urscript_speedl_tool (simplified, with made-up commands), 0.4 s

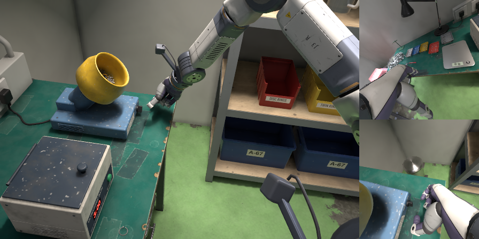R -62 625 777, -64 72 -28, 12 46 88, 28, tips 15 17 107, 16 77 108, 7 43 74, -10 40 64, -21 39 59. L 65 411 68, 0 100 0, 92 0 38, 96, tips 15 12 123, 21 -106 124, 4 -106 125, -13 -107 122, -28 -104 102. Base. Camera 672, 4 66 75, 100 -6 0

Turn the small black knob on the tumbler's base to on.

right: speedl(in_tool([-0.043, -0.048, -0.155, -0.36, 0.00, -0.26]), a=5)
right: rq_move(180)
right: set_thumb([0.000, 0.000, 0.000])
right: set_index([0.000, 0.000, 0.000])
right: set_middle([0.000, 0.000, 0.000])
right: set_ring([0.000, 0.000, 0.003])
right: set_little([0.000, 0.000, 0.000])
left: speedl(in_tool([0.000, 0.000, 0.000, 0.00, 0.00, 0.00]), a=5)
left: rq_move(0)
left: set_thumb([0.000, 0.000, 0.000])
left: set_index([0.000, 0.000, 0.000])
left: set_middle([0.000, 0.000, 0.000])
left: set_ring([0.000, 0.000, 0.000])
left: set_little([0.000, 0.000, 0.000])
set_base([0.000, 0.000, 0.000])
